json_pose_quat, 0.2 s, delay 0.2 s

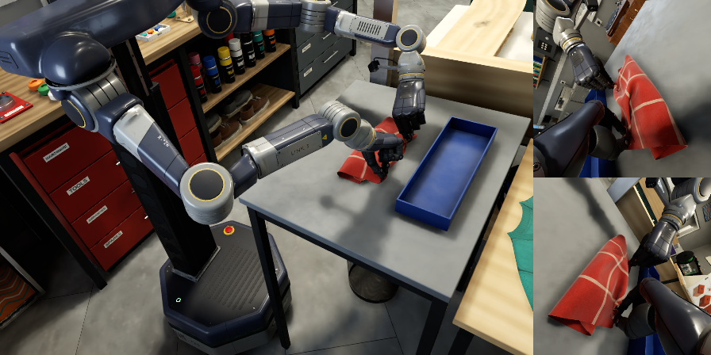R 578 103 22, 30 -7 -95, 25 97 0, 0, tips 15 39 124, 17 54 124, 7 45 64, -10 43 56, -22 42 52. L 600 264 23, 32 -1 -95, 3 100 0, 0, tips 15 -40 124, 16 -55 125, 6 -45 63, -10 -43 57, -22 -41 51. Base. Camera 735 -605 691, -43 60 -68, 87 47 -13
{"right": {"position": [0.578, 0.103, 0.022], "rotation": [0.157, 0.122, 0.980, -0.018], "gripper": 0.000, "thumb": [0.015, 0.039, 0.124], "index": [0.017, 0.054, 0.124], "middle": [0.007, 0.045, 0.064], "ring": [-0.010, 0.043, 0.056], "little": [-0.022, 0.042, 0.052]}, "left": {"position": [0.600, 0.264, 0.023], "rotation": [0.160, 0.017, 0.987, -0.003], "gripper": 0.000, "thumb": [0.015, -0.040, 0.124], "index": [0.016, -0.055, 0.125], "middle": [0.006, -0.045, 0.063], "ring": [-0.010, -0.043, 0.057], "little": [-0.022, -0.041, 0.051]}, "base": [0.000, 0.000, 0.000]}

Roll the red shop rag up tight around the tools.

{"right": {"position": [0.578, 0.098, 0.021], "thumb": [0.016, 0.043, 0.122], "index": [0.018, 0.050, 0.123], "middle": [0.007, 0.045, 0.063], "little": [-0.021, 0.041, 0.051]}, "left": {"position": [0.601, 0.270, 0.022], "thumb": [0.016, -0.045, 0.122], "index": [0.017, -0.051, 0.123]}}
